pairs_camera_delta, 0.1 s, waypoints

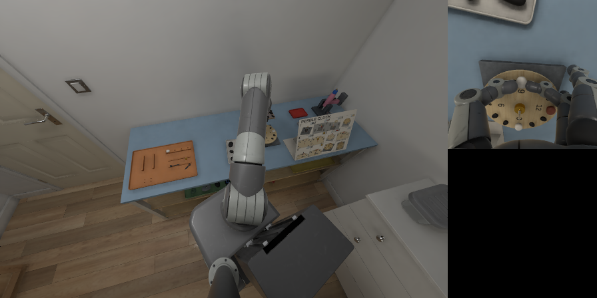R 243 -115 1136, 1 57 82, -23 -80 55, 13, tips 0 -21 157, 30 95 177, 0 16 161, -30 95 176. Base. Head -34 57. Camera 940, 0 -55 -83

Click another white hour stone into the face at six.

position x=+2 y=+2 z=+3 grip=-13 thumb thumb_x=+0 thumb_y=+5 thumb_z=-2 index index_x=+0 index_y=+1 index_z=-1 middle middle_x=+0 middle_y=-10 middle_z=-5 ring ring_x=+0 ring_y=+1 ring_z=-1 | base forward=+0 left=+0 turn_left=-0.1 | head pan=+0.1 tilt=+0.0
